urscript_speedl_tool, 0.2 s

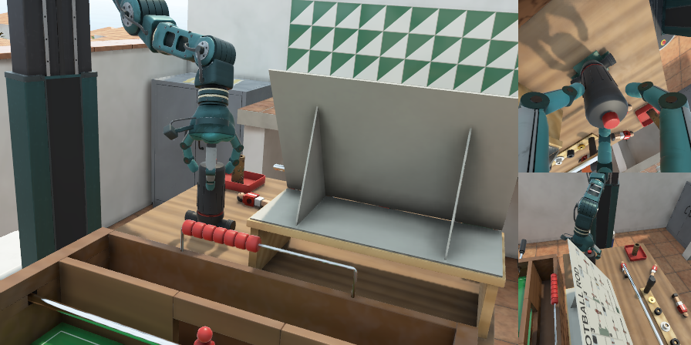R -80 342 1048, -1 96 29, -6 -29 96, 65, tips 0 -40 153, 36 21 152, -35 20 153. Camera 480, 2 31 95, 100 -6 0

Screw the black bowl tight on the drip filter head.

speedl(in_tool([-0.001, -0.002, -0.002, 0.00, 0.02, -0.01]), a=5)
rq_move(143)
set_thumb([0.000, 0.000, 0.000])
set_index([0.000, 0.000, 0.000])
set_middle([0.000, 0.000, 0.000])
